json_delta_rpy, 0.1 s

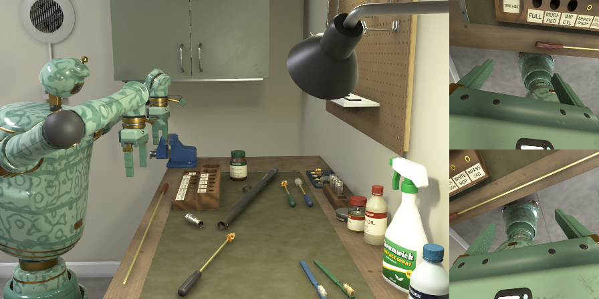R 420 -131 1060, 0 0 -100, 0 -100 0, 110. L 388 239 1080, 0 0 -100, 0 -100 0, 110. Base. Camera 887 -1460 1397, -15 97 -20, 99 15 -1

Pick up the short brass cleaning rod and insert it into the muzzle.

{"base": {"forward": 11.7, "left": -4.5, "turn_left": -0.5}}
